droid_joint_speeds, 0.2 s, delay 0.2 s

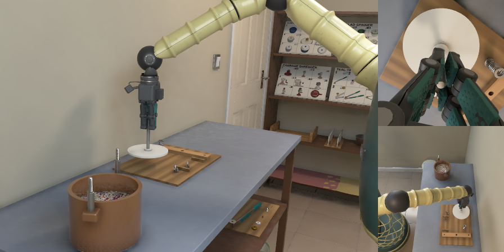R joints 130 14 23 81 -32 -57 16, 876 -179 165, 0 0 -100, 13 -99 0, 5. Torso joints 642. Base. Camera 338 980 484, 31 -92 -24, -94 -33 4

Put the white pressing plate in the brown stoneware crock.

[0.15, -0.17, 0.15, 0.00, 0.09, -0.15, 0.15, 1.00, -0.004, 0.000, 0.000, 0.00]
